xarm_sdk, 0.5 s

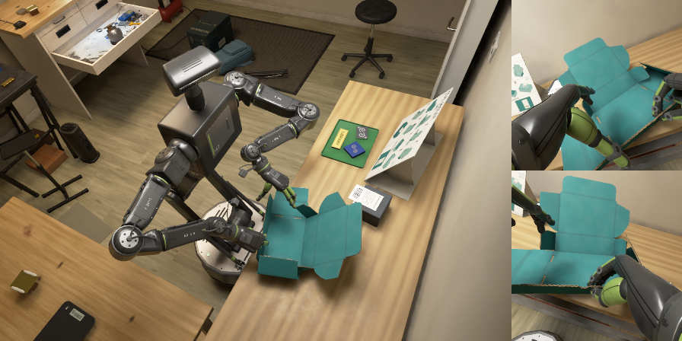R 367 -222 920, 4 45 -89, 100 -4 2, 0, tips 13 40 123, 26 47 123, 6 54 126, -10 43 56, -22 42 51. L 377 -86 982, 19 -30 -94, -98 -8 -17, 96, tips 35 33 112, 22 -114 121, 4 -93 125, -10 -38 58, -22 -38 54. Base. Camera 751 -705 2138, -36 49 -79, 87 47 -11
right.set_servo_cartesian([367.4, -222.2, 920.4, 178.6, -26.8, 88.4])
right.set_gripper_position(0)
right.move_thumb(12.8, 39.7, 123.1)
right.move_index(25.6, 47.4, 123.5)
right.move_middle(6.2, 54.1, 126.2)
right.move_ring(-9.9, 42.9, 55.7)
right.move_little(-22.0, 42.1, 51.0)
left.set_servo_cartesian([376.9, -85.5, 982.3, -169.8, -18.0, -88.5])
left.set_gripper_position(850)
left.move_thumb(35.2, 32.7, 111.9)
left.move_index(22.0, -114.3, 120.6)
left.move_middle(3.8, -93.3, 125.2)
left.move_ring(-10.3, -37.7, 58.4)
left.move_little(-22.4, -37.7, 54.4)
base.move(0.0, 0.0, 0.0)

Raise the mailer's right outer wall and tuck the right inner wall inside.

right.set_servo_cartesian([366.9, -222.6, 919.3, 178.9, -26.6, 88.1])
right.set_gripper_position(4)
right.move_thumb(22.5, 74.7, 104.1)
right.move_index(19.4, 37.8, 118.7)
right.move_middle(4.4, 30.1, 110.2)
right.move_ring(-10.2, 42.3, 56.1)
right.move_little(-21.4, 41.8, 51.4)
left.set_servo_cartesian([374.4, -99.6, 929.7, -157.3, -17.1, -92.1])
left.set_gripper_position(848)
left.move_index(22.6, -114.9, 120.7)
left.move_ring(-10.4, -37.8, 58.2)
left.move_little(-21.9, -37.8, 54.4)
